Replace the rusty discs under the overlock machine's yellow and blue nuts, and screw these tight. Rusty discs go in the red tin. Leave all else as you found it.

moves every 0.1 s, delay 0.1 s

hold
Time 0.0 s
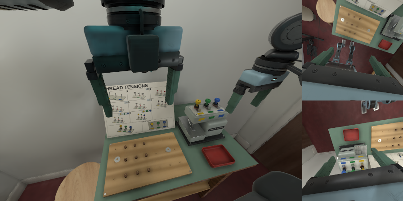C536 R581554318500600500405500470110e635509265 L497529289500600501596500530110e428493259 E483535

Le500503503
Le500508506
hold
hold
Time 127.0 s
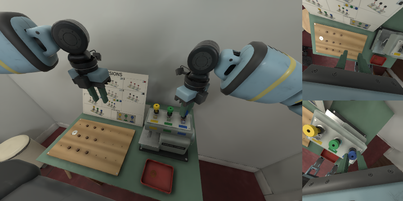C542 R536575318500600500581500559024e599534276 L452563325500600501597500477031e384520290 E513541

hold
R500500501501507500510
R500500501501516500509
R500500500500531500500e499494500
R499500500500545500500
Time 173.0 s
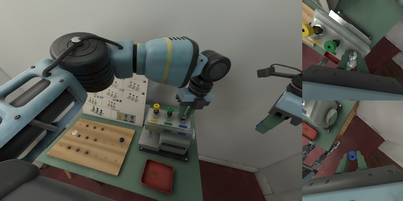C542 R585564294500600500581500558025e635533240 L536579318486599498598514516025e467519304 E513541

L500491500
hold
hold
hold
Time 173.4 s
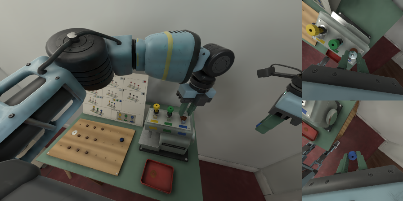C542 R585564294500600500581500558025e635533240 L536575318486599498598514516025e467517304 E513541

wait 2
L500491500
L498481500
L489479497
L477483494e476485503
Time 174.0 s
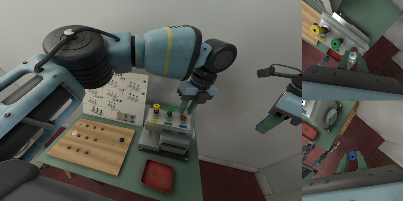C542 R585564294500600500581500558025e635533240 L535571318486599498598514516025e467515304 E513541

L465490492500503499500e462485506
L455496489499505498500e451489508
L451499488499506498500
L451501488500507498500
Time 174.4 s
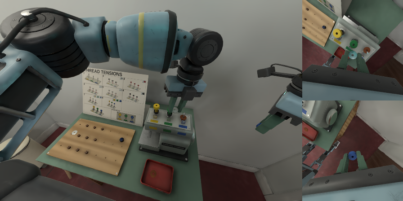C542 R585564294500600501581500558025e635534240 L521567314488599499599512512025e451510306 E513541

L452504487500507498500
L452508487499507498500
L453515488499507498500e449508496
L456521489499506498500
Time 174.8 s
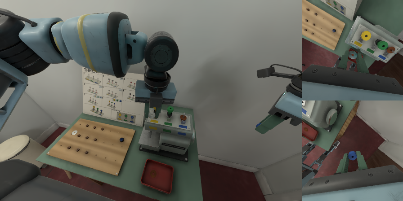C542 R585564294500600500581500558025e635534240 L499568309491600500600509502025e427511307 E513541

L459527490499507498500
L463532491499507498500
L468538491499507498500
L472542492500507498500e470522493
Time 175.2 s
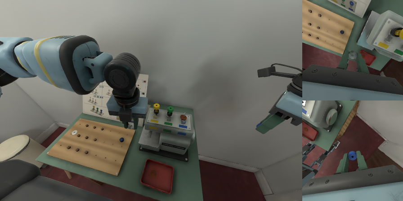C542 R585564294500600501581500558025e635533240 L481579304495600500600505491025e407518304 E513541

L476543493500506498500
L477544494500506498500
L477545494500506498500
L478543494500505498500
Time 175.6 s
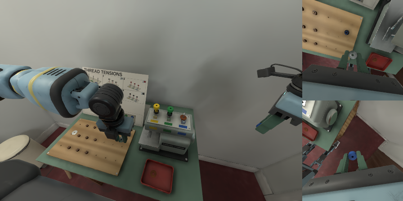C542 R585564294500600501581500558025e635534240 L470599301498600501598502481025e395529301 E513541

L481537494
L484530496e489513493
L490520498500500500500
L496512499
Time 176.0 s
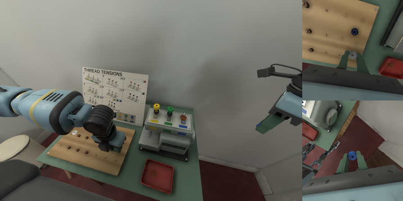C542 R585564294500600500581500558025e635533240 L461616299500600500597500477025e388538297 E513541

L499509500
L500509500
L500508500
L500507500
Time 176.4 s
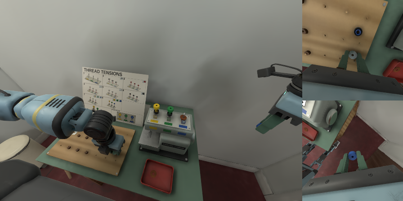C542 R585564294500600500581500558025e635533240 L460620299500600500597500477025e387540297 E513541

L500505500
hold
hold
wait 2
L500500500500500500509
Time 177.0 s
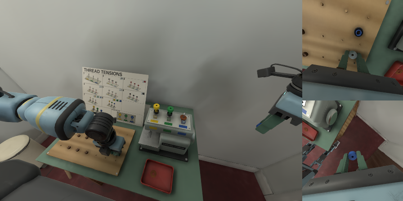C542 R585564294500600500581500558025e635533240 L460623299500600500597500477025e388542297 E513541

hold
hold
hold
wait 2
L500490500
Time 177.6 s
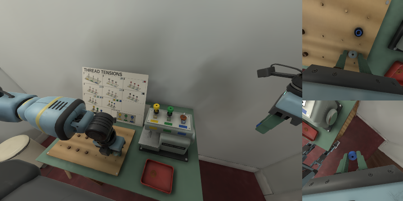C542 R585564294500600500581500558025e635533240 L460623299500600500597500477034e388542297 E513541

L500479500
L503473501
L507470502e502484501
L517466504e514478508
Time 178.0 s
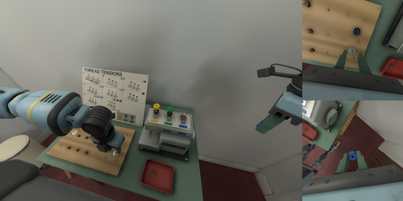C542 R585564294500600500581500558025e635533240 L461613299500600501597500477034e387538296 E513541

L527463507
L532461509500496500500
L534460509500493500500
L534460509500492500500
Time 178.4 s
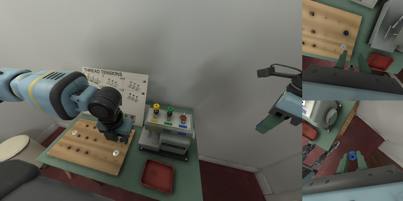C542 R585564294500600500581500558025e634533240 L473596302500600501598500481034e395529301 E513541

L534461509500491500500e532476509
L535462509500491500500e532476507
L537463509500492500500e535478506
L540467511500492500500e539480505
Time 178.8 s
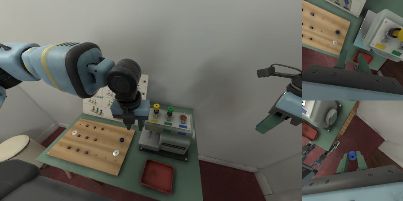C542 R585564294500600500581500558025e635533240 L488579306500600501600500494034e409519305 E513541

L544473512500492500500
L547481512500491500500
L549487512500491500500
L551493513500492499500
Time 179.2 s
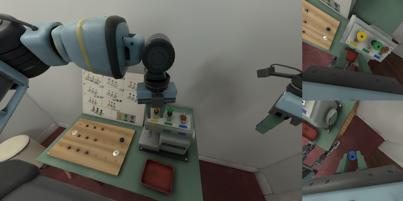C542 R585564294500600500581500558025e635533240 L508568311500600500600500507034e428512307 E513541

L551498513501493499500e550500498
L547502513501495500500e548501495
L541504511e543504494
L528510508
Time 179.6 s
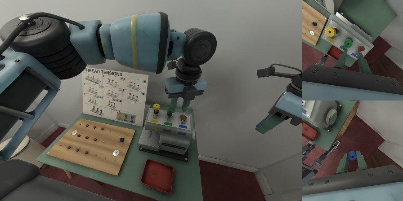C542 R585564294500600500581500558025e634533240 L530567316500600500599500516034e451512307 E513541

L515517505
L505521503
L501522501
L500521500
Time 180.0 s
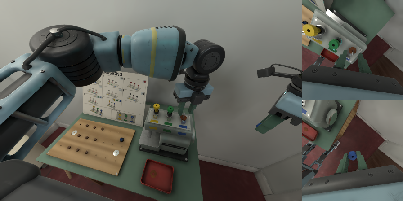C542 R585564294500600500581500558025e635533240 L536574318500600500599500516034e460516306 E513541

L500519499
L500511500
hold
hold
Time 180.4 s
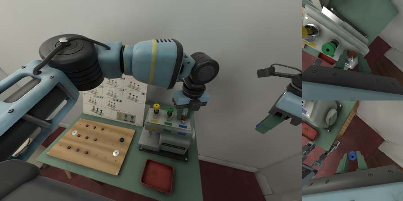C542 R585564294500600500581500558025e635533240 L536581318500600500599500516034e460520307 E513541

hold
hold
L500500500500500500489
hold
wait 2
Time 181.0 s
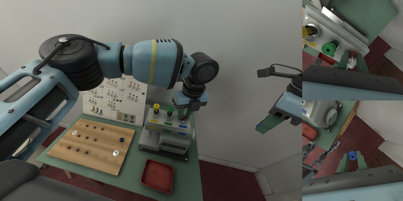C542 R585564294500600500581500558025e635533240 L536581318500600500599500516025e460520308 E513541

L499499500500500503500
L497499500499500510500
L497498500498500511500
L498497500
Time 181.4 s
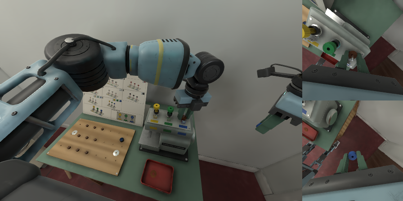C542 R585564294500600500581500558025e634533240 L535581318491600499598509516025e463520306 E513541

L498496500
L498495500
L499494500500500498500
L500493500501500494500e488493502
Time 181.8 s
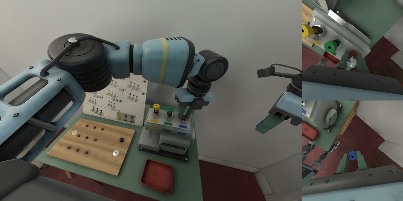C542 R585564294500600500581500558025e634533240 L535579318489599498598511516025e465519305 E513541

L501493500502500492500
L501493500501500493500
L501495500500500496500
L501498501500500498500
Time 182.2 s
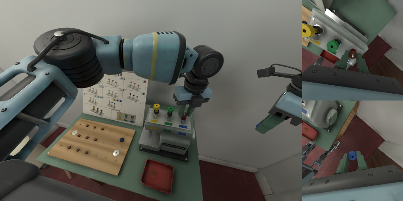C542 R585564294500600500581500558025e635533240 L536576318499600500599501516025e460517307 E513541

hold
L500500500
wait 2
L500491500
L499483498
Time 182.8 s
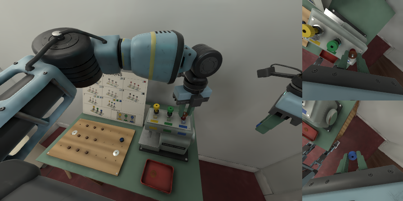C542 R585564294500600500581500558025e635534240 L536576318500600500599500516025e459517307 E513541

L496480491
L490484483500502500500
L484492472500505500500e482488500
L480504464500508500500e480491501
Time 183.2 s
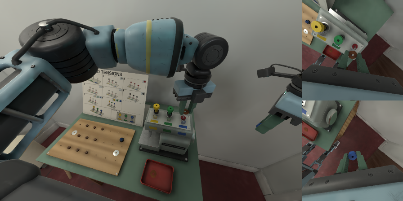C542 R585564294500600500581500558025e634533240 L534568314501600500599499515025e456513306 E513541

L480519464500509500500
L482531469500510501500
L485537474499510501500
L487540476499510500500
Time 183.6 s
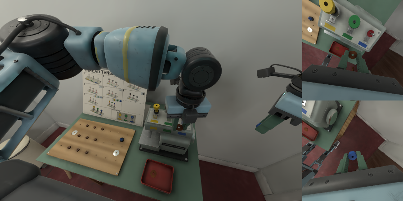C542 R585564294500600500581500558025e635534240 L526576299500600501600500501025e449513308 E513541

L487541476500509500500e499516505
L487541476500509500500e500513504
L487540477500510500500
L487540477499509500500
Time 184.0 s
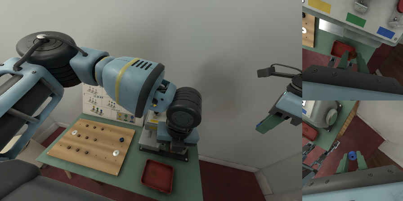C542 R585564294500600500581500558025e635533240 L521591290500600501599500489025e448520310 E513541

L488539478499506500500
L489535480500503500500
L491526484
L494518489
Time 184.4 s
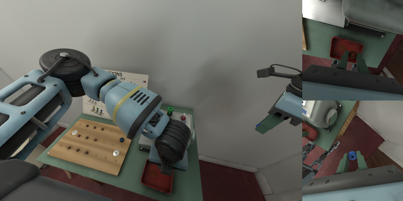C542 R585564294500600500581500558025e635534240 L515611279501600500597500477025e450529312 E513541

L497509495
hold
hold
hold
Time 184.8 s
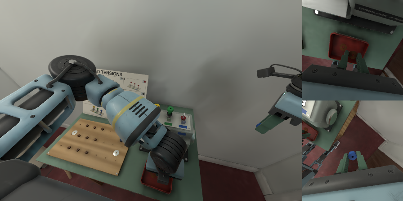C542 R585564294500600500581500558025e635534240 L513616276501600500597500477025e451532312 E513541

hold
L500508500e502502500
L499517499e505506500
L499519499e505511500
L500517500
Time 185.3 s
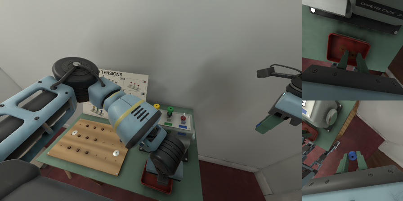C542 R585564294500600500581500558025e635533240 L513620276500600500597500477025e452533312 E513541

L500509501
hold
hold
hold
hold
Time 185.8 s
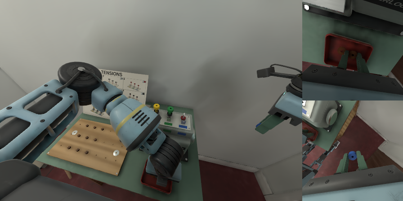C542 R585564294500600500581500558025e635534240 L513624276501600500597500477025e452536312 E513541

L500500500500500500510
hold
hold
hold
hold
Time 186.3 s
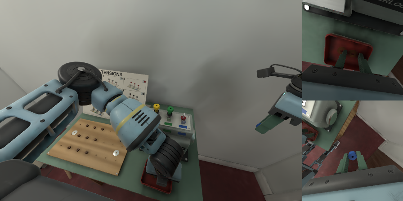C542 R585564294500600500581500558025e635534240 L513624276501600500597500477035e452536312 E513541

hold
L501491500
L500481500
L497476501
L493475503
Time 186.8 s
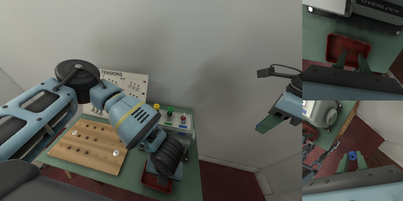C542 R585564294500600500581500558025e635534240 L513620276500600500597500477035e451534312 E513541

L480483509
L466492515500502500500e462488501
L458498518500507500500
L454500519500511500500
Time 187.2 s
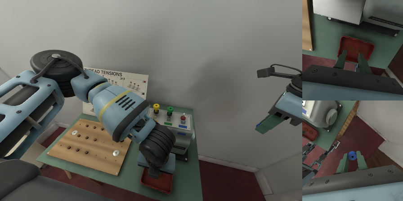C542 R585564294500600500581500558025e634534240 L504612280501600501597499476035e440528312 E513541

L453500520500513500500
L453501520500514501500e444496489
L454501519500514501500e448497484
L454501520500514500500e446497479
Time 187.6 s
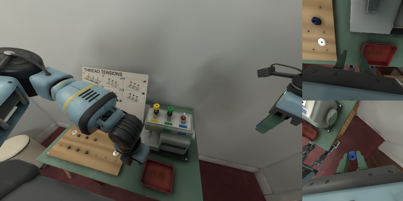C542 R586564294500600500581500558025e635534240 L484612289501600501591499458035e415527309 E513541

R500501500 L454501519499514500500
L454499520500514500500e448509471
L454500520500514501500e450516469
L454501520500515501500e455516466
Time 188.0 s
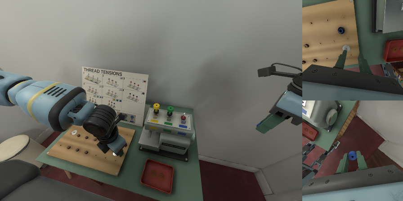C542 R585564294500600501581500558025e635533240 L463612297501600500580499440035e391528298 E513541

L454501521501515500500e460517464
L453501520500514500500e464517463
L453500520500514501500e471511465
L454501520501514501500e477509468
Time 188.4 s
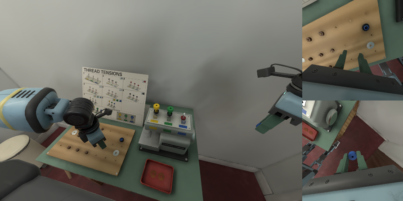C542 R585564294500600501581500558025e635533240 L442612306501600500565499424035e372535281 E513541

L455500520501514500500
L454500520500514500500
L454501521500511501500
L454501520500508501500
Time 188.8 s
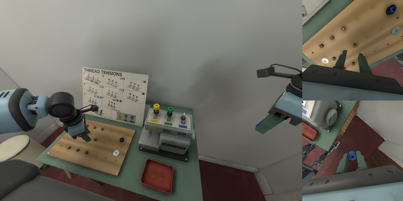C542 R585564294500600500581500558025e635534240 L422613315501600500547499412035e363540267 E513541

L456500519
L459500518
L468501514
L478501509
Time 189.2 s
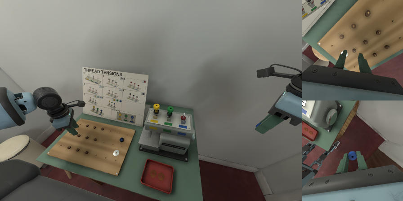C542 R585564294500600500581500558025e635534240 L402613323501600499541499409035e360542261 E513541

L489500505
hold
hold
hold
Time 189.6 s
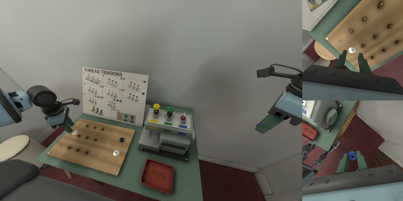C542 R585564294500600500581500558025e635534240 L396613326500600500541499409035e360542260 E513541

hold
L500508500
L499515499
L498518499
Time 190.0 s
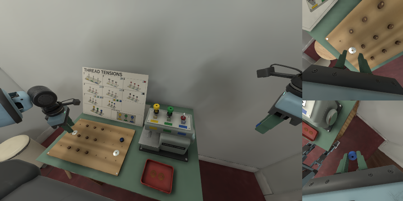C542 R585564294500600500581500558025e635534240 L396614326500600500541500409035e360542260 E513541

L498517499
L499514500
L499510500
L499506500
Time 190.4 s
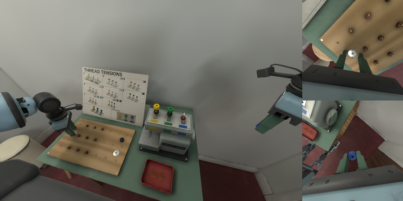C542 R585564294500600500581500558025e635534240 L395621326500600500541500409035e360543261 E513541

hold
hold
hold
hold
L500501500500500500487
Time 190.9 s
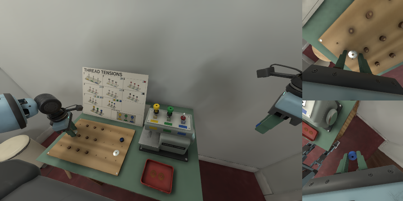C542 R585564294500600500581500558025e634534240 L395623326500600500541500409035e360543261 E513541

hold
hold
hold
L500499499
L500494499
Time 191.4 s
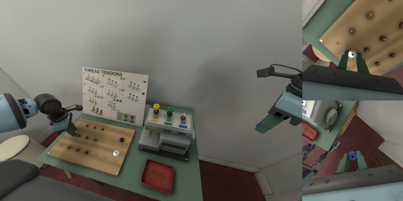C542 R585564294500600500581500558025e635534240 L395623326500600500541500409025e360543261 E513541

L500490500
L501490500
L500492500
L500496501
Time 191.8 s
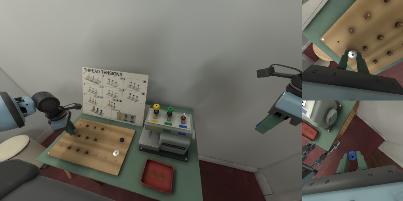C542 R585564294500600500581500558025e635534240 L395619325500600500541500409025e360543260 E513541

hold
hold
hold
hold
L509495499
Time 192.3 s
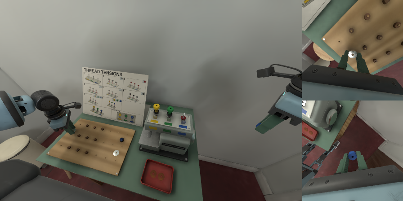C542 R585564294500600500581500558025e635534240 L395618326500600500541500409025e360543260 E513541

L519489499
L530483499
L539478498
L543475497500495500500
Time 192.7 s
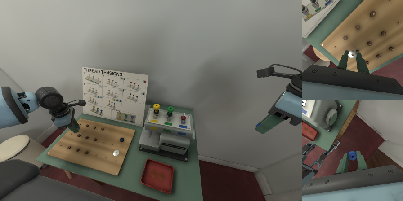C542 R585564294500600500581500558025e635534240 L405613325500600500541500409025e361542263 E513541

Re501500500 L544475497500490500500e512486523
L545475498500489499500
L545474498499489499500
L545474497499488500500
